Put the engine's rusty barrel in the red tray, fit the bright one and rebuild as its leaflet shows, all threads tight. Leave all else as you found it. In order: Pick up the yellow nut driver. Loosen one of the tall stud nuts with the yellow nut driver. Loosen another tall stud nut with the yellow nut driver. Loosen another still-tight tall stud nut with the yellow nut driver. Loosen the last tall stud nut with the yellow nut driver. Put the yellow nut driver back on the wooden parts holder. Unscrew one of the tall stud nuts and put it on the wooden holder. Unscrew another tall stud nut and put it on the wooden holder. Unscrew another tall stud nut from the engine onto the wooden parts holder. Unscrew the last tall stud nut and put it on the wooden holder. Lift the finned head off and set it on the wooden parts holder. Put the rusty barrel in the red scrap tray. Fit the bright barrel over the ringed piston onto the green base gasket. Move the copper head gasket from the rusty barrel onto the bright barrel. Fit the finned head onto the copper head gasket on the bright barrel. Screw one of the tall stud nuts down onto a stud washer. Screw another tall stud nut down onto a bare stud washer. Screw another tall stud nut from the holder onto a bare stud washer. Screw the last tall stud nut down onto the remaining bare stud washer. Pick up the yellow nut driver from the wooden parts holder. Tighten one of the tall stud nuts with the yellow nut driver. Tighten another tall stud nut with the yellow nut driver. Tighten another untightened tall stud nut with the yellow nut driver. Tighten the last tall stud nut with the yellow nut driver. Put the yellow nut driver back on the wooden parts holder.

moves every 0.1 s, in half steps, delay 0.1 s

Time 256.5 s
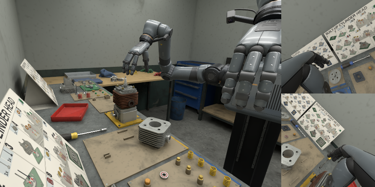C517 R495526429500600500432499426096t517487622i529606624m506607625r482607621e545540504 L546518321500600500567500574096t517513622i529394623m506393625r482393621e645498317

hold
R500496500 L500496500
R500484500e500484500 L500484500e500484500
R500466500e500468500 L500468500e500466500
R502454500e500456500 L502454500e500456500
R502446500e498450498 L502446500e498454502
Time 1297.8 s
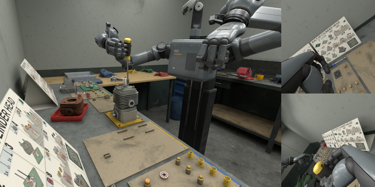C517 R478500437593511466465521409025t517524623i525566625m506566624r486565621e472532551 L546514359500600500577500564006t517470608i525438609m506456575r487460566e650478406

Rr498495499
R500500500500492498500r498495499
R500500500500478496500r499495498
R498502498499468492500r499495498
R498502496501464492500r499495498
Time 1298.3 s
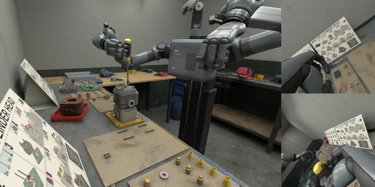C517 R478501438598507479478521405025t517524623i525566625m506566625r486565621e472532545 L547514359500600500577500564006t517470608i525438609m506456575r487460566e650478406

R498502496501464492500r498495499
R500502496501464492500r498495499
R500500506498470494500r498495499
R500496520488486497500m500486494r499494498
R499494532480496498500r499494498
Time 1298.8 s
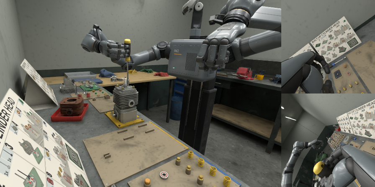C517 R478501439600501506506518402025t517524623i525566625m506566625r486565621e472530532 L547515358500600500577500564006t517470608i525438609m506456575r487460566e650478406

R497494536478500498500r499494498
R497496534480500498500r499495499
R497498532480500498500r499495499
R498498524484500499500r499495498
R499500512492500501500r499494498
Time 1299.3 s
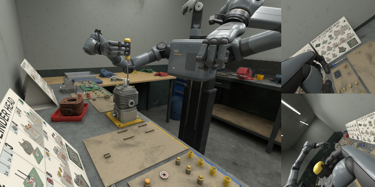C517 R477501448600501506506500400025t517524623i525566625m506566624r486565621e474536537 L546514359500600500577500564006t517470608i525438609m506456575r487460566e650478406

Rr499495498
Rr499495499
Rr499495499
Rr499495499
Rr499494498
R502500502500504500500r499494498
R502502504500512500500r499494498
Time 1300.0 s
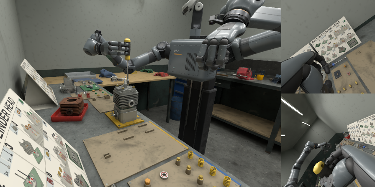C517 R477501448600501505505498400025t517524623i525566625m506566624r486564621e475537539 L546515359500600500577500564006t517470608i525438609m506456575r487460566e650478406

R500502506500520500500t506545478r499495498
R499502506500524500500r499495498
R500502506500522500500r499495499
R500502504500518500500r499495499
R500502502500516500500t506545479r499495498
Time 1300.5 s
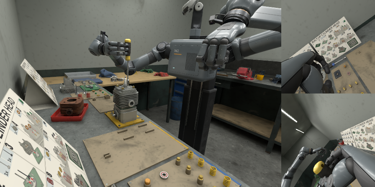C517 R478501449599501486486498401025t517525623i525566625m506566624r486565621e476541548 L547514359500600500577500564006t517470608i525438609m506456575r487460566e650478406

R500502502500514500500r499494498
R498502504500514500500r499494498
R498502504500516500500r499495498
R500502502500516500500r499495498
R500502502500514500500r499495498
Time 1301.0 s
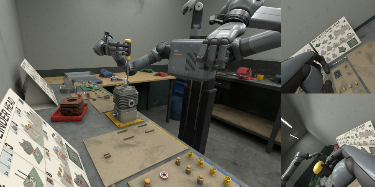C517 R478501449596501474474497404025t517525623i525566625m506566624r486565621e478543555 L547514359500600500577500564006t517470608i525438609m506456575r487460566e650478406

R500502502500512500500r498495499
R500502502502510500500r498495499
R498502502502508500500r498495499
R498502500500506500500t506544479r499494498
R498504500500506500500r499494498
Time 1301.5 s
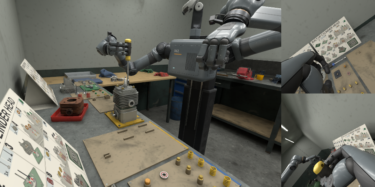C517 R478501450594501467467498406025t517525623i525566625m506567625r486565621e479544558 L547514359500600500577500564006t517470608i525438609m506456575r487460566e650478406

R498504500500506500500r499494498
R498504502500508500500r499495498
R500504502500512500500r499495498
R500504502502516500500r498495499
R500504502502516500500r498495499
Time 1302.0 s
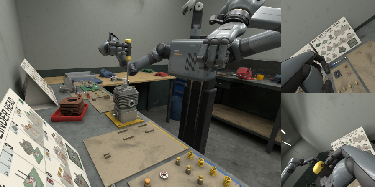C517 R478501450591501459459498409025t517525623i525567625m506567625r486565621e481544563 L547514359500600500577500564006t517470608i525438609m506456575r487460566e650478406

R500504502500514500500r498495499
R498504500500510500500r499494498
R498504500502508500500r499494498
R498504500502506500500r499494498
R500504500500506500500r499494498
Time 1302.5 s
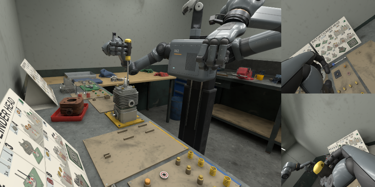C517 R478501450588501452452498412025t517525623i525567625m506567625r486565621e482544567 L547514359500600500577500564006t517470608i525438609m506456575r487460566e650478406

R500504500500506500500r499494498e501494516
R498504502500508500500r499494498
R498504502502512500500r499494498
R500504502502516500500r499494498
R500504502500516500500r499494498
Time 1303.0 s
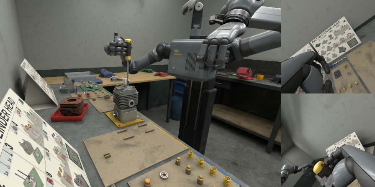C517 R478501450584501446446498416025t517525623i525567625m506567625r486565621e482542571 L547514359500600500577500564006t517470608i525438609m506456575r487460566e650478406

R500504502500514500500r499494498
R498504500502512500500r499494498
R498504500502508500500r499494498
R498504500500508500500r499494498
R498504500500508500500r499494498
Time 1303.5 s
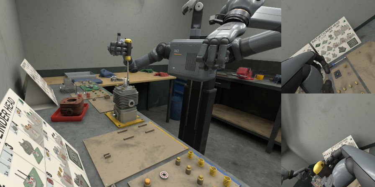C517 R478501450579501439439497421025t517525623i525567625m506567625r486565621e483541575 L547514359500600500577500564006t517470608i525438609m506456575r487460566e650478406

R500504502r499494498
R498504502502506500500r499494498
R498504500502508500500r499494498
R498504500502508500500r499494498
R498504500500508500500r499494498
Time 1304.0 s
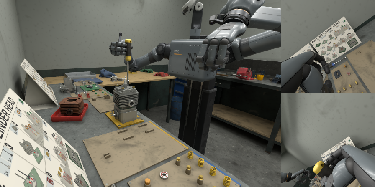C517 R478501450577502436436497423025t517525623i525567625m506567625r486565621e483540577 L547514359500600500577500564006t517470608i525438609m506456575r487460566e650478406

R498504500500508498500r499494498
Rr499494498
R498504502502508500500r499494498
Rt506543480r499494498
R498506500502508500500r499494498
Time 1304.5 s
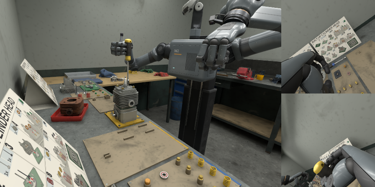C517 R478501451574501433433498426025t517525623i525567625m506567625r486566621e484538580 L547514359500600500577500564006t517470608i525438609m506456575r487460566e650478406

R498506500502508500500r499494498
R498506500502508500500r499494498
R498506500500508500500r499494498
R498504502r499494498
R498504502502504498500m500484493r499494498
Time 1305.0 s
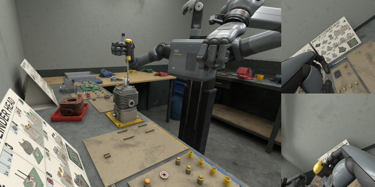C517 R478501451571501430430497429025t517526623i525567625m506567625r486566621e484536582 L547514359500600500577500564006t517470608i525438609m506456575r487460566e650478406

R496504500r499494498
Rr499494498
Rr499494498
R494506499502496500500r499494498
R494506497502482500500r499494498e494520470
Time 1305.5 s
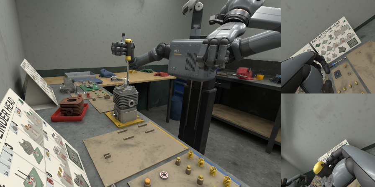C517 R478501451572501431431498428025t517525623i525567625m506567625r486566621e484536582 L547514359500600500577500564006t517470608i525438609m506456575r487460566e650478406

R496502496500478500500r498494498
R498498498500486500500r498494498
R498490500r498495499
R500482502r498495499
R502484502r498495499
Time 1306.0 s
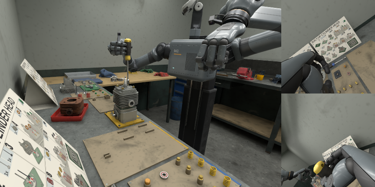C517 R478499450579501439439498421025t517525623i525567625m506567625r486565621e482539576 L546514359500600500577500564006t517470608i525438609m506456575r487460566e650478406

R502490500r498494498
R496494496502504500500r498494498
R487498491504512498500t505543480r498495498
R481498488506522496500r498495499
R475498484509528493500r498495499
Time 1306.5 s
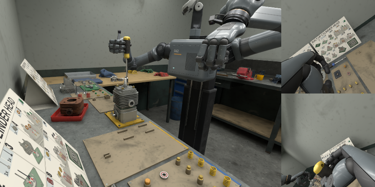C517 R475498448574502432432501426025t517525623i525567625m506567625r486566621e481533579 L546515359500600500577500564006t517470608i525438609m506456575r487460566e650478406

R472498482509530493500t506543480r498495499
R472498480507532493500r498494498e492476501
R470500476509534493500r498494498e501554464
R466500473509538493500r498494498e506596433
R459502471509542491500r498495499e508584423
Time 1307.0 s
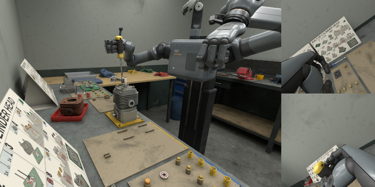C517 R466498442550505414414511450025t516525623i525567625m506567625r486566621e479535575 L546514359500600500577500564006t517470608i525438609m506456575r487460566e650478406

R459506469511546491500r498495499e501558422
R465506471511542493500r498495499
R474504480507530493500r498494498
R485502489504518496500r498494498
R494502497r498494498
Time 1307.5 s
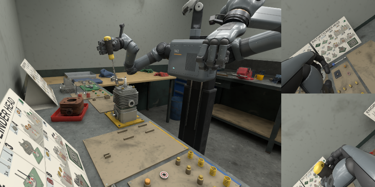C517 R457499436523510403404520479025t516525623i525567625m506567625r486566621e479543561 L547515359500600500577500564006t517470608i525438609m506456575r487460566e650479406

R498500500r498495499
Rr498495499
Rr498495499
R500500502500502498500r498494498
R499502508502504498500r498494498
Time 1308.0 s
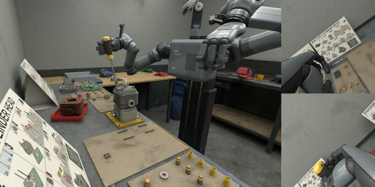C517 R457500436521510403404520481025t516525623i525567625m506567625r486566621e479544559 L546514359500600500577500564006t517470608i525438609m506456575r487460566e650479406

R499504510502506498500r498494498
R499506506r498495499
R500506502r498495499
R500504500r498495499
R500502500498492498500t507543480r498494498
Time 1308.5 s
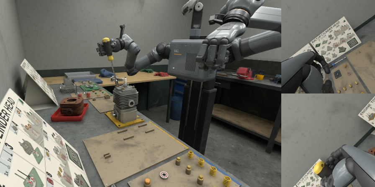C517 R456501437519510402404521484025t516525623i525567625m506567625r486566621e480545560 L546514359500600500577500564006t517470608i525438609m506456575r487460566e650479406

R498502500496476496500r498494498
R496502502494466495500r498494498
R496502502494464495500r498495499
R498504502494464495500r498495499
R500504500494464495500r498495499
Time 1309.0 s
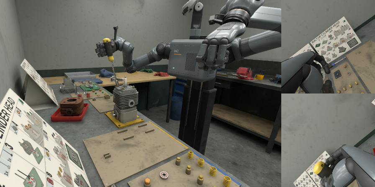C517 R457501437546504411413523456025t517525623i525567625m506567625r486566621e478538567 L546514359500600500577500564006t517470608i525438609m506456575r487460566e650479406

R504500506492472499500r498494498
R517496513491486509500r498494498
R526496520489496515500r498494498
R530496522487500517500r498494498
R530496520487500517500r498494498
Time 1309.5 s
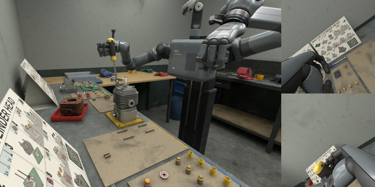C517 R461501441556501417418510444025t516525623i525567625m506567625r486566621e479537573 L546514359500600500577500564006t517470608i525438609m506456575r487460566e650479406

R528498518489500517500r498494499
R519500512491500513500r498495499
R511500507r498495499
Rr498494498
Rr498494498
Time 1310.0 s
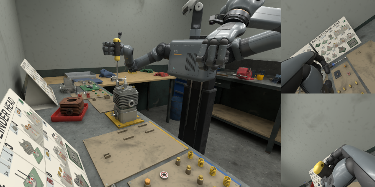C517 R466501443556501417417499444025t516525623i525567625m506567625r486566621e482540575 L546514359500600500577500564006t517470608i525438609m506456575r487460566e650479406

Rr498494498
Rr498494499
Rr498495499
R502500500500504500500r498494498
R504500502500514500500r499494498
R504500502500520500500r498494498
R504502502500524498500r498495499
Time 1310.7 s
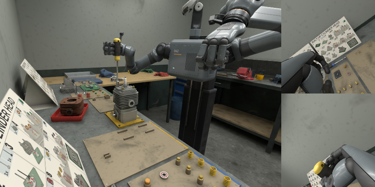C517 R466501443549501413413499451025t516525623i525567625m506567625r486566621e486547572 L546514359500600500577500564006t517470608i525438609m506456575r487460566e650479406

R506500501500522498500r498495499
R504500502500518500500r498494498
R504500500500514500500r499493498
R502500502500514500500r499493498
R502500502500514500500r498494498
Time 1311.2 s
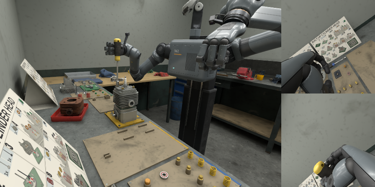C517 R466501443535501406406499465025t516525623i525567625m506567625r486566621e492558565 L546514359500600500577500564006t517470608i525438609m506456575r487460566e650479406

R502500502500510498500r498494498
R502500500500508498500r498494498
R500500502500508500500r498494498
R500500502t508543480r498494498
R500500502500506500500r498494498
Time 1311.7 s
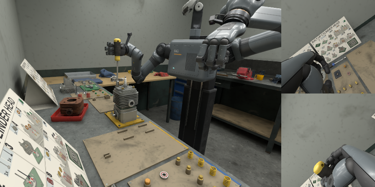C517 R467501443529501404404499471025t516526623i525567625m506567625r486566621e494560563 L546514359500600500577500564006t517470608i525438609m506456575r487460566e650479406

R500500500500508500500r498494498
R502500500500508500500r498494498
R502500502500508498500r498494498
R500500502500508498500r498494498
R500500502500508500500r498494498
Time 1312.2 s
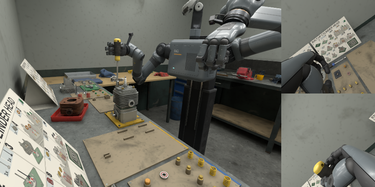C517 R467501443525500403403499475025t517526623i525567625m506567625r486566621e496562560 L546514359500600500577500564006t517470608i525438609m506456575r487460566e650479406

R500498502500508500500r498494498
Rr498494498
Rm500483492r498494498
R500498502500504500500r498494498
R500498502500506500500r498494499
